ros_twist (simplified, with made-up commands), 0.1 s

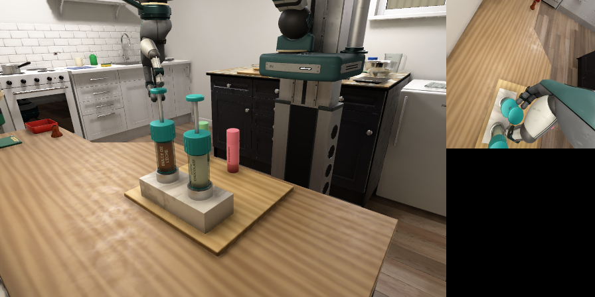R 671 44 274, 23 55 -80, -31 -74 -60, 48, tips 15 16 124, 24 78 125, 6 78 125. Base. Camera 976 530 365, -66 -65 -38, -70 72 -2

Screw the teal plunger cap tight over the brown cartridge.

twist: {linear: {x: 0.008, y: 0.003, z: -0.001}, angular: {x: 0.01, y: 0.00, z: 2.16}}
gripper: {position: 0.047}
thumb: {thumb_x: 0.000, thumb_y: 0.000, thumb_z: 0.000}
index: {index_x: 0.000, index_y: 0.000, index_z: 0.000}
middle: {middle_x: 0.000, middle_y: 0.000, middle_z: 0.000}
cmd_vel: {linear: {x: 0.000, y: 0.000}, angular: {z: 0.00}}
